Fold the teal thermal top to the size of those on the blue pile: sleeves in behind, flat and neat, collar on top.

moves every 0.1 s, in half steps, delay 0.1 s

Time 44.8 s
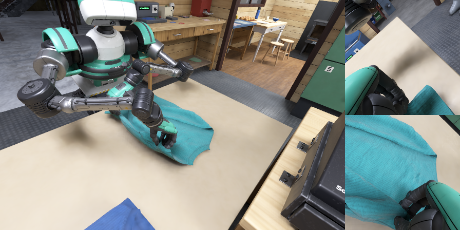C538 R496620358487598487574518565000t519547621i522562626m504555624r488553622l473555609e407582364 L447620407490599489572515568000t515448619i517442625m503447624r488449622l472448609e524602486

R516490515491498510500 L513490517496498506500
R516492513490496508500 L513490517496498506500
R516494513490496508500 L512492515496498506500
R516494513492498507500 L512496515495498504500
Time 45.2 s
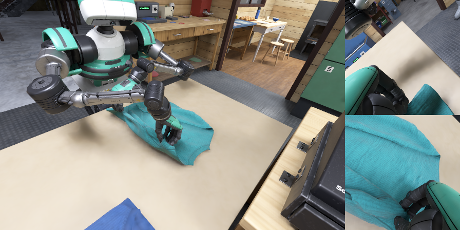C538 R499618361481596480571527565000t519547621i522562626m504555624r488553622l473555609e413579366 L449618410485598485570521569000t515448619i517442625m503447624r488449622l472448609e526603492

R515496511494500507500 L511496513495498504500
R512498510496500506500 L509498512497498503500
R507500506497498503500 L505498507
hold
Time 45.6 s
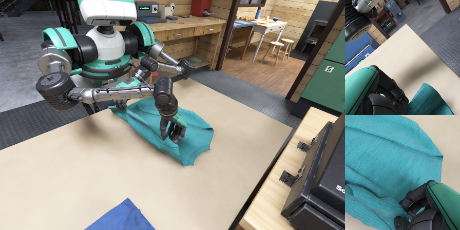C538 R502618363476594476569534564000t519547621i522562626m504555624r488553622l473555609e419577369 L452617412483597482568525569000t515448619i517442625m503447624r488449622l472448609e527604498

L500500500
L498500501
R501498502 L498500501498500501500
hold
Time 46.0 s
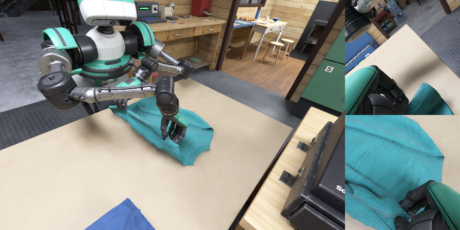C538 R502618363476594475568534565000t519547621i522562626m504555624r488553622l473555609e419577369 L452617412483597482568525569000t515448619i517442625m503447624r488449622l472448609e527604499

hold
hold
hold
R503498503498500501500 L504498505
R507498508495500504500e508486505 L508496510497500503500
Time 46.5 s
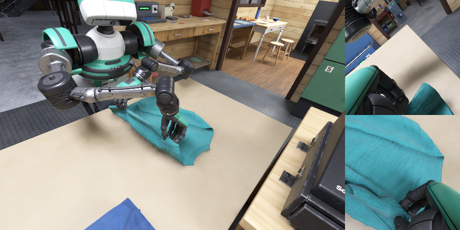C538 R502618363476594475568534565000t519547621i522562626m504555624r488553622l473555609e419577369 L452617412482597481568526569000t515448619i517442625m503447624r488449622l472448609e527604499

R511498511494500507500e519484510 L511498513496500506500
R511498513492500507500 L512500515496500506500
R514500514492500507500 L515502516495500504500
R514502514490500508500 L515504516495500504500
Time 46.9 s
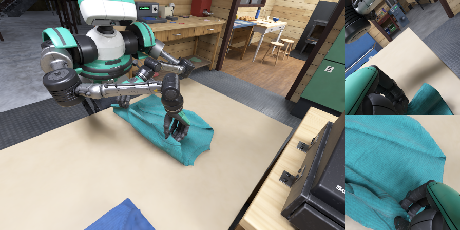C538 R505617365472592471566540563000t519547621i522562626m504555624r488553622l473555609e423574371 L454617415479595479567530568000t515448619i517442625m503447624r488449622l472448609e528605504

R515504516490500508500 L515504518494500507500
R515506518490500508500 L515506518494500507500
R516508515490500508500 L516510520494500507500
R516508515490500508500 L515510518493500505500
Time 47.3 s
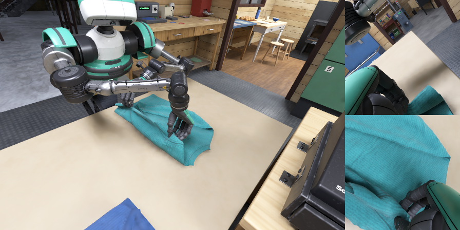C538 R508618368467588465564548560000t519547621i522562626m504555624r488553622l473555609e428573374 L457618418475593475565536567000t515448619i517442625m503447624r488449622l472448609e528605513

R514510514492500507500 L515510516493500505500
R514512514492500507500 L514512514496500506500
R511512511494500507500 L511512513498500505500
R508510510494500507500 L510510509497500503500
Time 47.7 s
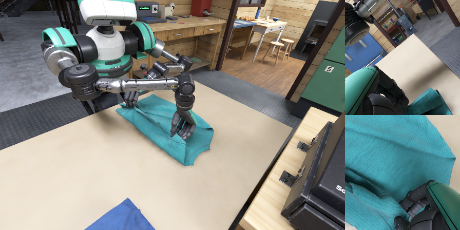C538 R510621371462583460561555557000t519547621i522562626m504555624r488553622l473555609e434573379 L460621421472591471564541565000t515448619i517442625m503447624r488449622l472448609e527605521

R504506505 L504506505
L501502502
hold
hold
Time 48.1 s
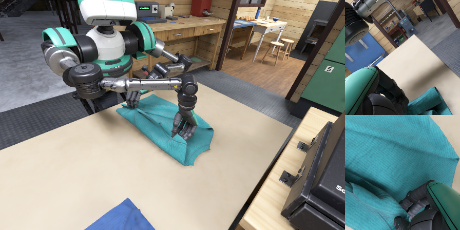C538 R511622371460582459560558556000t519547621i523562626m504555624r488553622l473555609e436573381 L461622422471591470564542565000t515448619i517442625m503447624r488449622l472448609e527605525

hold
R503502503 L501504504502500499500
R504506505 L504506505503500497500
R507510506 L504510505503500497500
R507512506 L504510505505500496500
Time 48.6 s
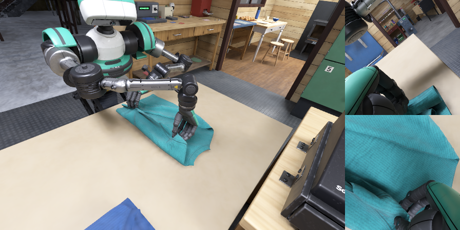C538 R512622372460582459560557556000t519547621i523562626m504555624r488553622l473555609e437573382 L462623423472591471564541565000t515448619i517442625m503447624r488449622l472448609e527605525

R507512508 L505512507505500496500
R507512508 L505512507504500494500
R507510506 L503512507504500494500
R506508504 L502508506505500496500
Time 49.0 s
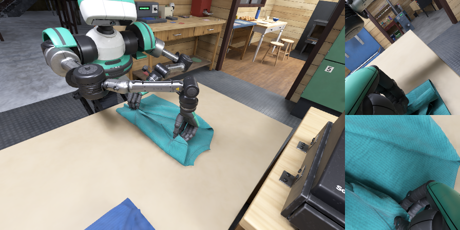C538 R513625373460582459560557556000t519547621i523562626m504555624r488553622l473555609e438574383 L463625424474593474565537566000t515448619i517442625m503447624r488449622l472448609e527605525

L501504504
hold
R498500501
hold
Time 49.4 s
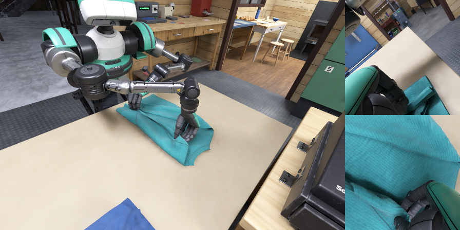C538 R514626374460582459560557556000t519547621i523562626m504555624r488553622l473555609e439575384 L463626425476594476566534567000t515448619i517442625m503447624r488449622l472448609e527605525

hold
hold
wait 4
R503498501510500492500t501522488i497478492 L501498502507500491500t504481489
R503494503517500483500t499512494i498484495m500497499r500502500l500502501 L500496504517500483500t502491496i503516494m501504498r500498500l500497500
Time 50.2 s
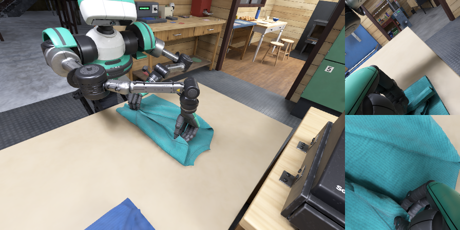C538 R514626374460582459560557556000t519547621i522562626m504555624r488553622l473555609e439575384 L463626425476594476566534567000t515448619i517442625m503447624r488449622l472448609e527605525

R503494503522500479500t497493501i499495498m500505500r500508500l499508501 L500496504522500479500t501510503i503503498m501495500r500493500l500493500
R504496505522500479500t497487503i501497499m500506501r500507500l500507500 L500498506522500479500t500516505i503501500m501495501r500493500
R505498507522500479500t496479503i500504499m500512501r500511500l500509500 L499498509520500480500t499524505i501494500m500489501r500489500l500492500
R507498508520500480500t497484503i500503500m500506501r500503500l501504500 L499498509520500480500t500514503i501497500m500496501r500495500
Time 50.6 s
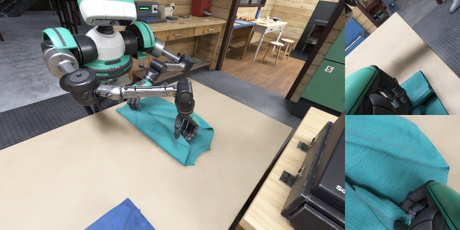C538 R515626375473592472567539563005t516539622i521560625m504559624r487560622l472562609e433578379 L464626427490599490570514571000t515458622i520443625m504443625r488443622l472442609e529603517

R507500508521500481500t499488502i500508501m500507501r500507500l500508500e474516482 L497498510522500479500t500511501i500492500m500493500r500492500l500492500
R508502510521500481500t500497500i500503500m500502500r500503500l500504500e477516485 L498500511522500479500t500507500i500493500m500494500r500493500l500491500
R508504510521500481500t501495500i500508500m500507500r500508500l500508500 L499498515519500482500i500493500
R511502513519500482500t501495500i500507500m500507500r500507500l500507500 L501498519517500483500
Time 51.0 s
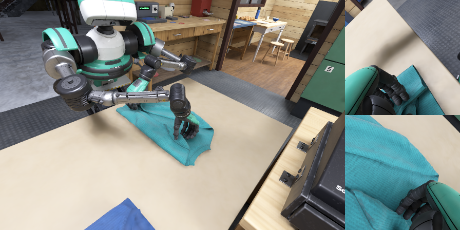C538 R518627378486598486571520568026t514526624i521567625m504567625r487567622l472569609e428581375 L464626429505600505570493571024t515473624i521434625m504434625r488433622l472432609e530600507

R513500517516500485500 L504500522512500487500
R516498520513500489500i500502500 L507500523506500493500
R516498520508500493500t500499500 L511496524
R518492519504500494500 L513492523
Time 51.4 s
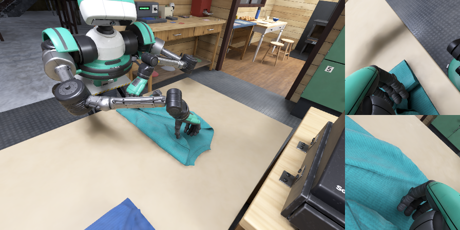C538 R521627381496600496573505569037t515521625i521573625m504573625r487573622l472575609e426585374 L466626434512599512569483570028t515475624i521432625m504432625r487432622l472430609e531597503

R515482518 L512484519
R511470513 L511474513e508480514
R506454511 L512458508499500503500
R501442508 L511446507496500506500
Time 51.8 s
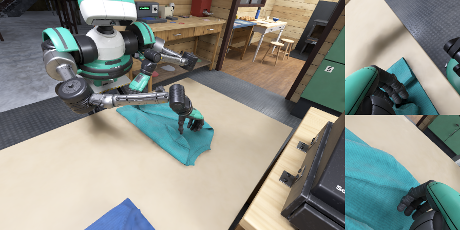C538 R524622384498600497573503569037t515521625i521573625m504573625r487573622l472575609e428585375 L468622437512599512569483570028t515475624i521432625m504432625r488432622l472430609e532595508

R497434508 L515438505492500507500
R494436507 L517438504490500508500
R495458504 L511460502
L504484500499500503500
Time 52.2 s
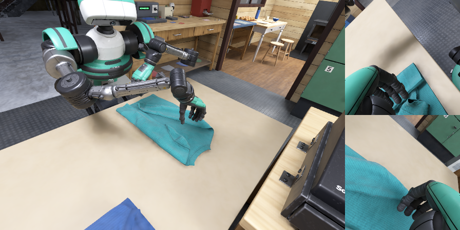C538 R524610386498600497573503569037t515521625i521573625m504573625r487573622l472575609e429579375 L471610438507600506570491571028t515475624i521432625m504432625r488432622l472430609e533590512

hold
R500500500 L500500500
hold
Rt500501500m500499500r500499500 Lt500501500i500499500m500499500r500498500l500498500
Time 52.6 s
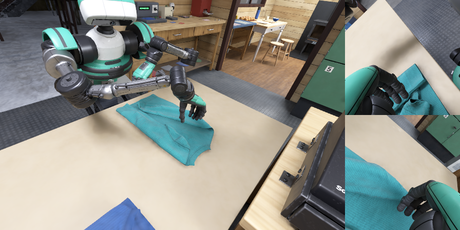C538 R523609386498600497573503569037t515521625i521573625m504573625r487573622l472575609e429579375 L471609438506600506570491571028t515475624i521432625m504432625r488432622l472430609e534590512

R490498502t500502500i500498500m500498500r500496500l500495500e490494491 L507498508t500505500i500495500m500495500r500495500l500495500
R477498500500498500500t500511498i500495499m500497499 L522498519
R467496502t500503500i500498500m500498500l500499500 L536496527498498501500i500497500
R461496504t500507499i500497500m500498500l500499500 L544496531
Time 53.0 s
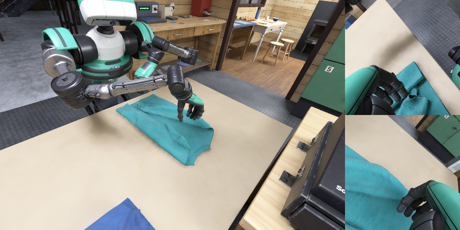C538 R521609386498600497572503569029t515526624i521570625m504571625r487570622l472571609e427578374 L474609440506600506570491571036t515479624i521427625m504428625r487427622l472425609e534590515

R456494508t501517495i499491498m500495499r500499500 L550494530
R452496510502498499500t500501500i500499500m500499500 L554494529500498500500
R449496513t501509498i500495499m500497499 L559494527
R446496516501498502500t499488503i500504502m500501501 L562496523501498502500
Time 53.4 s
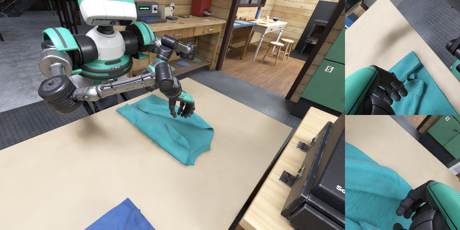C538 R512608388499600498572503570017t516535622i521565624m504568625r487569622l472571610e419580369 L485608446506600505569492572038t515480624i521427625m504427625r487427622l472425609e532587529

R445496523501496502500i500503501 L567496518
R444496528 L569496512498498501500
R446498531e456504485 L571498507
R445498536502498499500t500499500e456502487 L572498503500498500500
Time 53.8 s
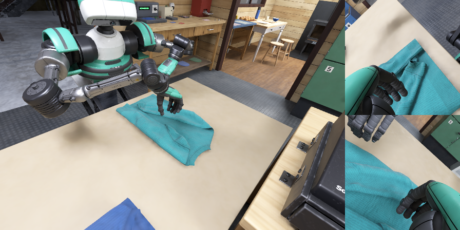C538 R500607393499600498570503571028t515526624i521568625m504569625r487569622l472571610e409583365 L499607450504600504568494573038t515480624i521427625m504427625r487427622l472425609e529584540

R447500541e460502490 L573498496500498500500
R451500546500496500500 L573498489498498501500
R454502549501496502500 L572502481498498501500
R458504554 L570502476e510506475
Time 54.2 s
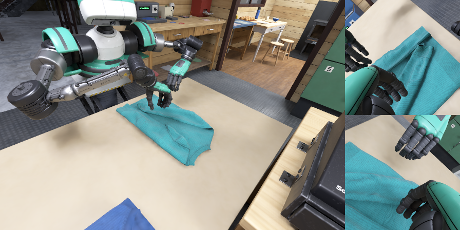C538 R490607402499600498569502572028t515525624i521569625m504569625r487569622l472571610e400583363 L514607448503600503567495574038t515480624i521427625m504427625r487427622l472425609e529584542

R462504557503498501500 L567504473500498500500
R468504561502496499500 L565502467498496501500
R473506564 L561506462
R479510563 L557506459
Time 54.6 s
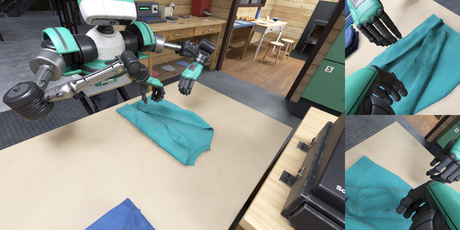C538 R483608414499600499567502574028t515525624i521569625m504569625r487569622l472571610e397584362 L527608442502600503566497575038t515480624i521427625m504427625r487427622l472425609e531586535

R486510565502498499500 L550508457498498501500
R493512567502496499500 L547510454
R500512568e535500508 L541512455498498501500
R508512566e542498510 L534512455
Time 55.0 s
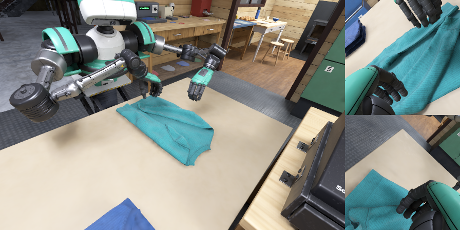C538 R481610427499600499566501575028t515525624i521569625m504569625r487569622l472571610e400586363 L538610433501600502565498576038t515480624i521427625m504427625r487427622l472425609e533588524

R513514563502498499500e548502514 L530512454497496499500
R518516564 L525512454
R525514561 L518512457
R528514558499498498500 L512512459498498501500
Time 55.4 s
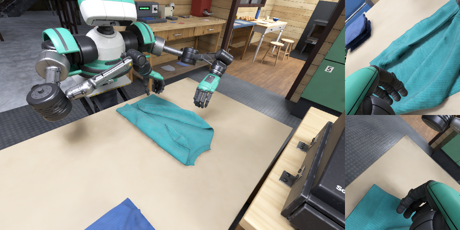C538 R484613441499600500565501576028t515525624i521569625m504569625r487569622l472571610e410586366 L544613424501600501563498577038t515480624i521427625m504427625r487427622l472425609e534590514

R531514553 L509514462
R532514550502498499500 L506514466e498496471
R533514543502498499500 L503514469
R532514539 L498512473498498501500
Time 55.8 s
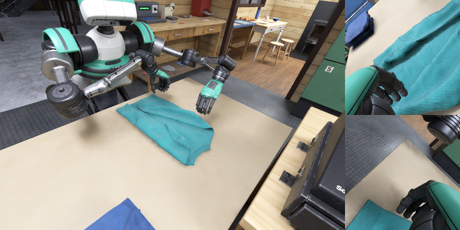C538 R491616451499600500564500577028t515525624i521569625m504569625r487569622l472571610e421587371 L545616416500600501563499578038t515480624i521427625m504427625r487427622l472425609e533590507

R523510528 L497510480
R509504514
hold
hold
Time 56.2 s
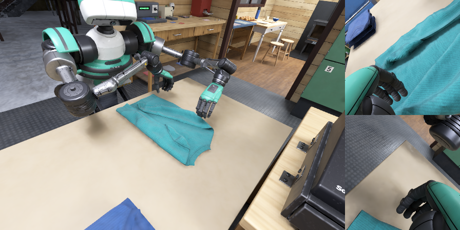C538 R495618456500600500564500577028t515525624i521569625m504569625r487569622l472571610e427588375 L545617412500600500562500578038t515480624i521427625m504427625r487427622l472425609e533590503

R500498500 L500498500
hold
R500500500 L500500500
R500506500500498500500 L498506501
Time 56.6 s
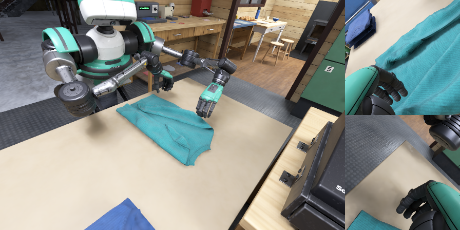C538 R495618456500600500564500577028t515525624i521569625m504569625r487569622l472571610e427588375 L545617412500600500562500578038t515480624i521427625m504427625r487427622l472425609e533590503

R500512500 L498512501500498500500
R501516502 L500520500
R503520501 L499522498500498500500
R502524499500498500500 L499524498500498500500
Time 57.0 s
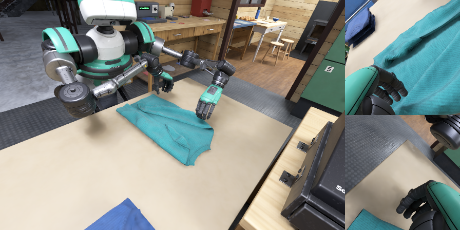C538 R495621456500600500563500578028t515525624i521569625m504569625r487569622l472571610e426589375 L545620412500600500561500579038t515480624i521427625m504427625r487427622l472425609e533591504

R500524500 L497526499500496500500
R500524500500498500500 L497528499
R501524502500498500500 L497526499499496498500
R501524502 L497524499
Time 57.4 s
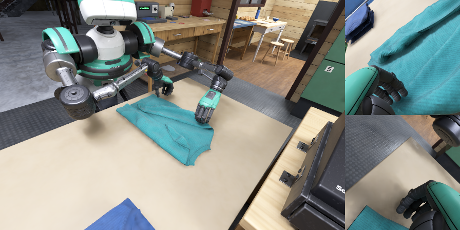C538 R495626456500600500562500578028t515525624i521569625m504569625r487569622l472571610e426592376 L545626412500600500560500580038t515480624i521427625m504427625r487427622l472425609e532594505

R501522502500498500500 L497522499500498500500
R501518502 L499518498500498500500
R500512500 L500514500500498500500
R500506500 L498508501
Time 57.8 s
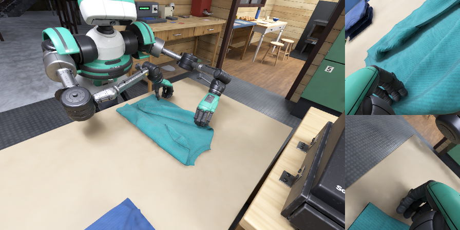C538 R495631456500600500561500579028t515525624i521569625m504569625r487569622l472571610e425594376 L545630412500600500558500581038t515480624i521427625m504427625r487427622l472425609e532596505

hold
L500504500
hold
R500500500
R500500500501498497500 Li500499501m500499501
R500502500505498496500
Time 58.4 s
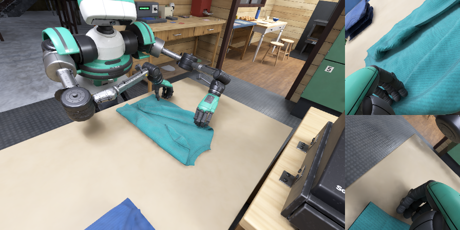C538 R495631456500600500561500579028t515525624i521569625m504569625r487569622l472571610e425594376 L545630412500600500558500581037t515480624i521428625m504428625r487427622l472425609e531596505

R499504498507500495500t500501500i500499500r500497500l500497500 Lt500498500i500501500m500501500r500502500l500502500
Rt501506499i500497499m500498499r500494500l500494500 Lt501493499i500503499r500506500l500506500
R499504498t501502500i500497500m500497500r500498500l500497500 L499504498t500498500i500503500m500503500r500504500l500503500
R499504498502500499500t501506499i500497499m500498499r500496500l500496500 L499504496t500496500i500503500m500501500r500505500l500505500
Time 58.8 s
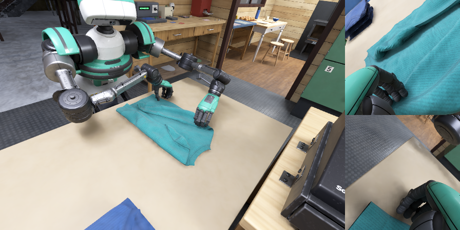C538 R495631456502600503561496579027t515526624i521568625m504568625r487566622l472568610e423596376 L544630412500600500558500581034t515478624i521429625m504428625r487429622l472427609e531596505

Rt501514496i500493498m500496499 Lt501485496i500509498m500504499
R499504498t500500501i500500501m499500500r500499500l500499500 L497504499t503471490i499516495m500508497r500504500l501504500
R499502498t501506499i500497500m500498500r500498500l501498500 L497504499t503468487i499518494m500510497l501503500
R499500498t502515495i500491498m500495499r500497500l501497500 L499502498t502478491i500514496m500508498r500504500l500504500
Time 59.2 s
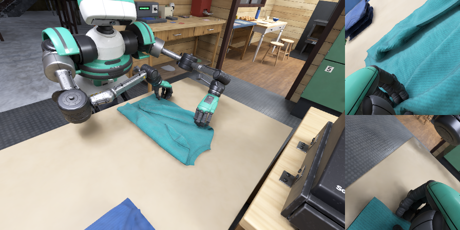C538 R495632456503600504561495579013t515536622i521562624m504565624r487563622l472565610e423596375 L544631411500600500558500581013t516463621i521437623m504433624r487434622l472432609e531596505

Rt504529487i499481493m501489497r500496500l500496500 L499500496i500512497m500506500r500504500l500504500
R499502498r500497500 Lt502485493i500513496m500505499r500504500l500504500
R499500496i499488495m500492497r500496500l500497500 L497500497t502484492i499515495m500506499r500504500l500504500
Rt503514493i499486495m500496499l500497500 L497502497t502482492i499516495m500506499r500504500l500504500
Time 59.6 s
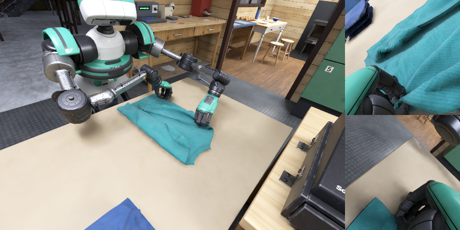C538 R495632456503600504561495579000t516550618i521556623m505557622r487559622l472561610e422596375 L544631410500600500558500581000t517455619i521440624m504440623r488438622l472436609e531596504

R497498499t502510496i500488496m500497500r500497500l500496500 L497502497
Rt499486507i501501502m500503504r500501500l500500499 L497502497t502481491i500517494m501506498r500503500l500503500
R499500498t500494504i501500500m500503502r500498500l500498500 Lt502479489i500518493m501507497r500503499l500503500
R499500498t500489505i500501501m500501502r500500499l500501500 L499502496i499519493r500503499l500503500
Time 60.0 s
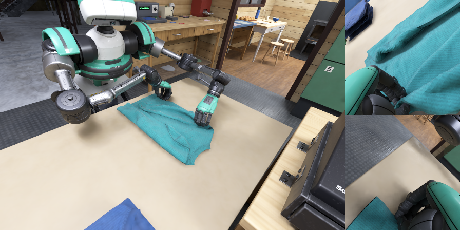C538 R495632455503600504561495579000t515549619i521557624m504555623r487556622l472558609e422596375 L543631410500600500558500581000t517455620i521441625m504442623r488442622l472440609e531596504

R499500496t501500500i500499499r500496500l500497500 L497502497m500507498
Rt502513495i499492497m500496499 L497504497t502478489r500502500l500502500
R499502498t504525488i499485494m500493497r500497500l500497500 L497504497t503477488i500520492m500507497r500502500
Rt504527485i499484494m500493496 Li500520492m500507497l500502500
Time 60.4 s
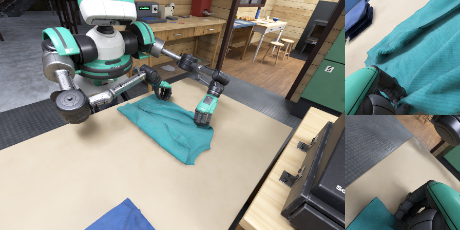C538 R494632455503600504561495579000t516545622i521555624m504555625r487554622l472556609e421596375 L543631409500600500558500581000t516455620i520441625m504444624r488445621l472444609e531596504

Ri499484493m500494497 L499504498t503476488m500508497r500502500
Rt504523487i498483493r500499500l501499500 Li496520492
Rm501494497l501499500 Lt502476487r500502500l500501500
Rt500493505i499497501m500498502r500495500l500494500 Lt502475487i498522491m501508497l500502500
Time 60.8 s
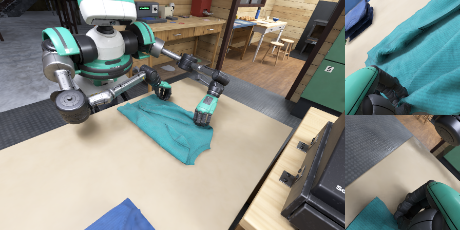C538 R494632455503600504561495579000t515551620i522555625m504553623r487552621l472555609e421596375 L543630409500600500558500581000t517455621i522441626m504445624r487447621l472445609e531596503

Rt501493505r500495500l500495500 Lr500502500
R499500498t501495503i501495500m500497501
R497498499500502500500t501501501i500492499m500495500 L499500498t503474486i498523490m501508496
R497494499i500492498e498492494 L499496496503502497500m501509496r500501500l500501500
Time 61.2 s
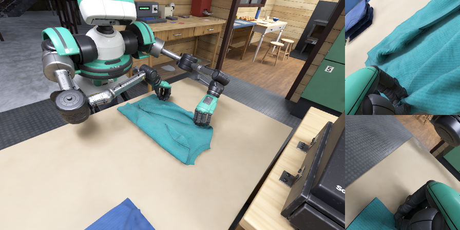C538 R494631455503600504561495579000t515546624i521555626m504551626r487548622l472550609e421596374 L542630409500600500558500581000t517455621i521441626m504445624r487449622l472447609e531596503

R497490497501504497500t501503499i499494498m500498499e497490493 L498490494505504496500
R495486498501504497500t502518493i498485495m501493497 L498484494505504496500
R493482498501504497500t504532484i497478490m501489494 L496482495503504497500r500501500
R494482500504504499500t505536480i498474488m502487493 L495480493503506497500
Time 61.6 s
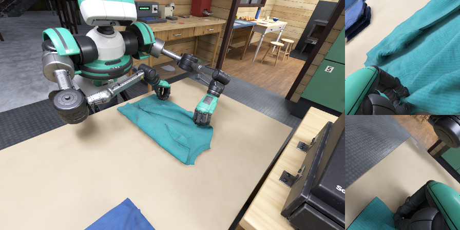C538 R494630454504600504563494578000t515546624i521554627m504549626r487547622l472549609e420595373 L542629408502600502560497580000t519455622i525442626m504446624r487450622l472448609e531595501

R495484498504504499500t506535481 L495482493505506496500e503480484
R495486498502504499500t506532482m503490494 L498484494505504496500i495523490
Rt502494502i499496499m502502500r500502500 L499490496
Rt502492502i499498499m502504500r500504500l500504500
